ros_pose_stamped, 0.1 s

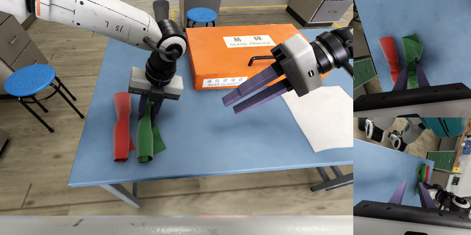R 397 -139 144, -6 71 -71, -6 70 71, 43. L 445 97 26, -3 31 -95, 8 -95 -31, 25. Base. Head 0 55. Camera 142 0 453, 57 0 -82, 0 -100 0
right_pose: {position: {x: 0.3973, y: -0.1394, z: 0.1438}, orientation: {x: 0.041, y: -0.923, z: -0.383, w: 0.018}}
right_gripper: {position: 0.0426}
left_pose: {position: {x: 0.4448, y: 0.0968, z: 0.0264}, orientation: {x: -0.986, y: -0.042, z: 0.007, w: 0.159}}
left_gripper: {position: 0.0253}
base: {forward: 0.0000, left: 0.0000, turn_left: 0.000}
head: {pan: -0.001, tilt: 0.959}

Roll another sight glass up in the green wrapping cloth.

left_pose: {position: {x: 0.4448, y: 0.0979, z: 0.0244}, orientation: {x: -0.987, y: -0.042, z: 0.007, w: 0.155}}
left_gripper: {position: 0.0182}
